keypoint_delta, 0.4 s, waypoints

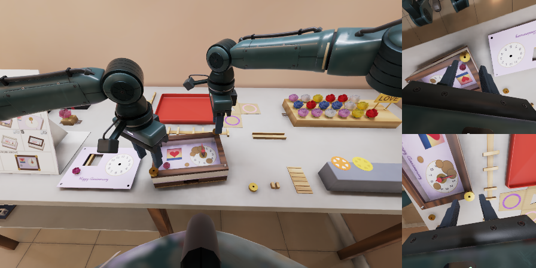R 51 354 411, 0 100 0, -7 0 100, 43. L -130 347 273, 0 100 0, -85 0 52, 45. Base. Head 0 44. Camera 458, 0 69 72, 100 0 0

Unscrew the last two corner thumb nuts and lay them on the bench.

R499500500499500500502500500 L506507487512499514487499484 B500500500
